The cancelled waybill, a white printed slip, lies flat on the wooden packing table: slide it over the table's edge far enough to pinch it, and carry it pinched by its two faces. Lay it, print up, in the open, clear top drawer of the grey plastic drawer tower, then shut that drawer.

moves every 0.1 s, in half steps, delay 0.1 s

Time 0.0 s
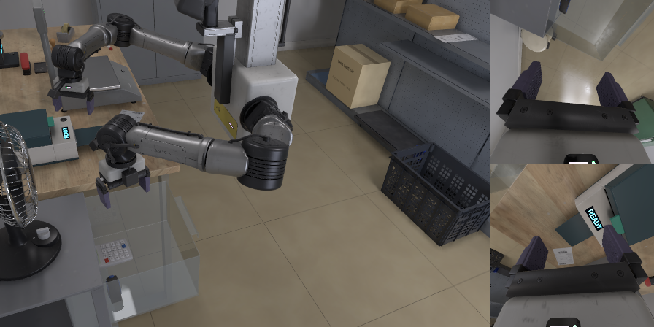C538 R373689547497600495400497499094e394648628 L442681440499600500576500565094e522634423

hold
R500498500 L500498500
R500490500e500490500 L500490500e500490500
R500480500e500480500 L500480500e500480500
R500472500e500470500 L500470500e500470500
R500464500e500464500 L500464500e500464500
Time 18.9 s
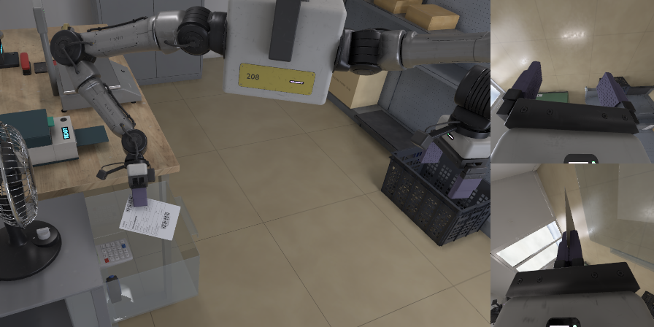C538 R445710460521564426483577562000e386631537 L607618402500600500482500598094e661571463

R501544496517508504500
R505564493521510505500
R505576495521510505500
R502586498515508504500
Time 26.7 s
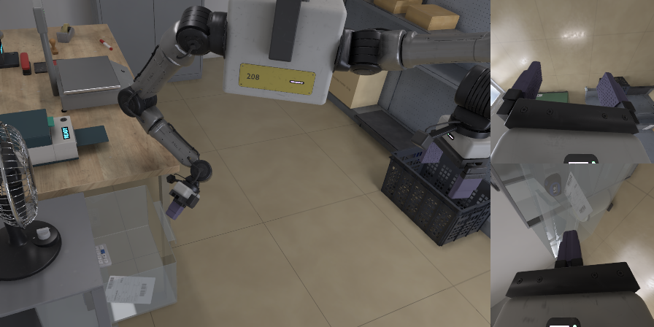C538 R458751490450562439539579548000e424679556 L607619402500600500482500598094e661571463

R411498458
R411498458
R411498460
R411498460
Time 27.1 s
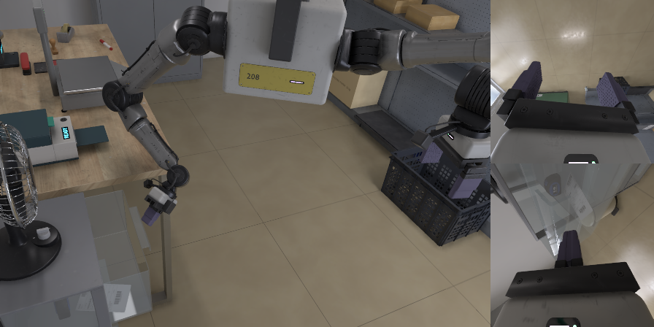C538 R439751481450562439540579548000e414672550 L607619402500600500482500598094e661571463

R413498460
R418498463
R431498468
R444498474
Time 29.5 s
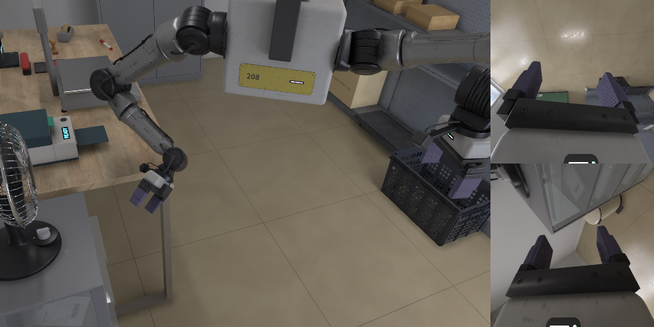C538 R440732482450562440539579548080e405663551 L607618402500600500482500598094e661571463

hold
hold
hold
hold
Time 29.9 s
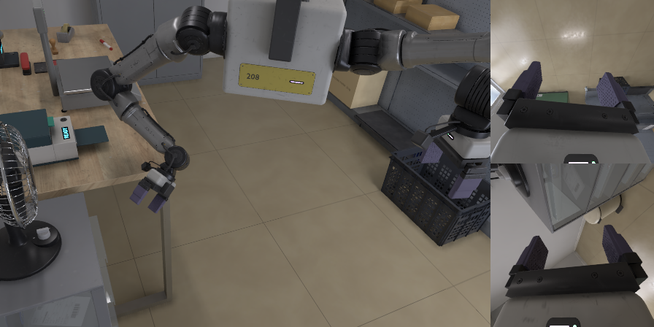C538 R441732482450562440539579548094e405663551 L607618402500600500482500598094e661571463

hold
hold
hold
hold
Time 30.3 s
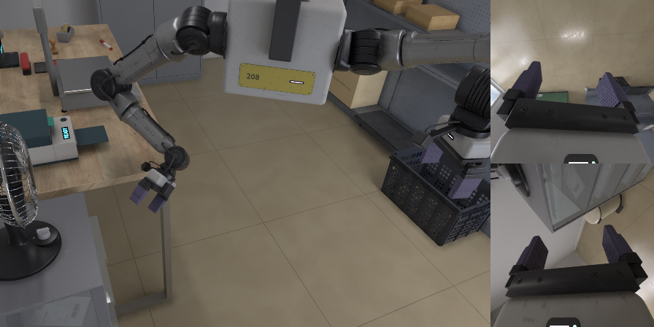C538 R441732482450562440539579548094e406663551 L607618402500600500482500598094e661571463

hold
hold
hold
hold
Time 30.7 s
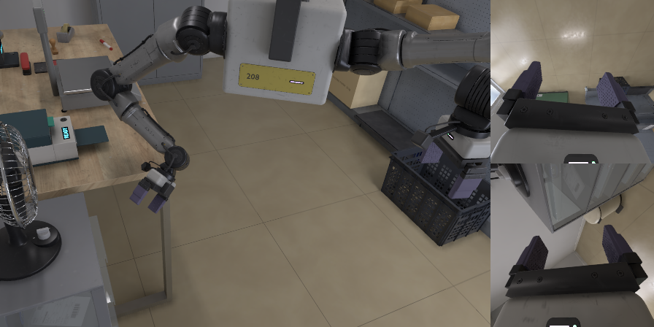C538 R441732482450562440539579548094e406663551 L607618402500600500482500598094e661571463

done
